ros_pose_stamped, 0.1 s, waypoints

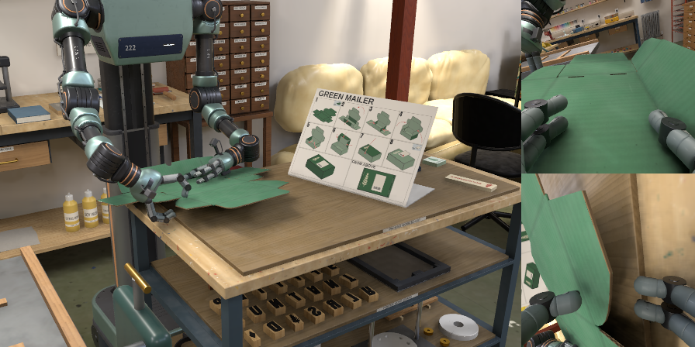R 624 -172 51, 19 75 -63, -10 -62 -78, 45, tips 0 -32 129, 12 30 131, -12 30 131. L 407 -19 34, 8 -97 -22, -95 -1 -30, 80, tips 0 49 145, 12 -47 147, -12 -48 147. Base. Camera 1881 -805 636, -77 55 -33, 58 82 0
right_pose: {position: {x: 0.6238, y: -0.1721, z: 0.0509}, orientation: {x: -0.898, y: 0.088, z: -0.065, w: 0.427}}
right_gripper: {position: 0.0446}
right_thumb: {thumb_x: 0.0000, thumb_y: -0.0315, thumb_z: 0.1293}
right_index: {index_x: 0.0115, index_y: 0.0300, index_z: 0.1305}
right_middle: {middle_x: -0.0115, middle_y: 0.0303, middle_z: 0.1305}
left_pose: {position: {x: 0.4068, y: -0.0194, z: 0.0342}, orientation: {x: 0.484, y: -0.613, z: 0.520, w: 0.347}}
left_gripper: {position: 0.0796}
left_thumb: {thumb_x: 0.0000, thumb_y: 0.0491, thumb_z: 0.1454}
left_index: {index_x: 0.0115, index_y: -0.0475, index_z: 0.1466}
left_middle: {middle_x: -0.0115, middle_y: -0.0478, middle_z: 0.1466}
base: {forward: 0.0000, left: 0.0000, turn_left: 0.000}

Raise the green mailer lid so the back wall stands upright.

right_pose: {position: {x: 0.6246, y: -0.1433, z: 0.0509}, orientation: {x: -0.897, y: 0.084, z: -0.069, w: 0.429}}
right_thumb: {thumb_x: 0.0000, thumb_y: -0.0314, thumb_z: 0.1296}
right_index: {index_x: 0.0115, index_y: 0.0298, index_z: 0.1302}
left_pose: {position: {x: 0.4096, y: -0.0189, z: 0.0242}, orientation: {x: 0.508, y: -0.604, z: 0.492, w: 0.367}}
left_gripper: {position: 0.0808}
left_thumb: {thumb_x: 0.0000, thumb_y: 0.0499, thumb_z: 0.1455}
left_index: {index_x: 0.0115, index_y: -0.0478, index_z: 0.1465}
left_middle: {middle_x: -0.0115, middle_y: -0.0483, middle_z: 0.1465}
base: {forward: 0.0001, left: -0.0002, turn_left: -0.001}
